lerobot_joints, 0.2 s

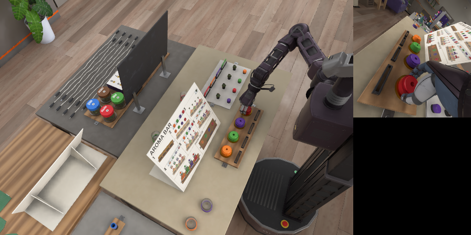R joints 91 67 -119 132 73 -33 -3, 346 -131 40, -2 -2 -100, 35 94 -2, 44, tips 13 13 105, 20 69 105, 6 69 105, -9 36 47, -19 35 43. Torso joints 663. Base. Camera 281 711 1201, 28 -47 -83, -91 -41 -8
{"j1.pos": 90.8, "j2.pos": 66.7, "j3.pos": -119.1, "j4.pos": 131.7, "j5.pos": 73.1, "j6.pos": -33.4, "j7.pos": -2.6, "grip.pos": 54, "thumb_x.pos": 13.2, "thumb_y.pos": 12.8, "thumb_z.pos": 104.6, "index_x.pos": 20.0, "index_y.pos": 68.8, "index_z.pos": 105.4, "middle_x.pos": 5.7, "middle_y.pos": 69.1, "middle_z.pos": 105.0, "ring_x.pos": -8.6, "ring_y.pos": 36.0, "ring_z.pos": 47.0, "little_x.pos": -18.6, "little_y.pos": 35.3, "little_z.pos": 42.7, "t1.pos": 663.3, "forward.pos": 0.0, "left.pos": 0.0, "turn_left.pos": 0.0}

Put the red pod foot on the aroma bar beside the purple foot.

{"j1.pos": 90.7, "j2.pos": 66.6, "j3.pos": -119.1, "j4.pos": 131.6, "j5.pos": 73.1, "j6.pos": -33.4, "j7.pos": -2.5, "grip.pos": 60, "thumb_x.pos": 13.1, "thumb_y.pos": 9.4, "thumb_z.pos": 104.6, "index_x.pos": 20.0, "index_y.pos": 72.0, "index_z.pos": 105.4, "middle_x.pos": 5.7, "middle_y.pos": 72.3, "middle_z.pos": 105.0, "ring_x.pos": -8.5, "ring_y.pos": 36.2, "ring_z.pos": 47.1, "little_x.pos": -18.3, "little_y.pos": 34.9, "little_z.pos": 43.3, "t1.pos": 663.3, "forward.pos": -0.1, "left.pos": 0.1, "turn_left.pos": 0.0}
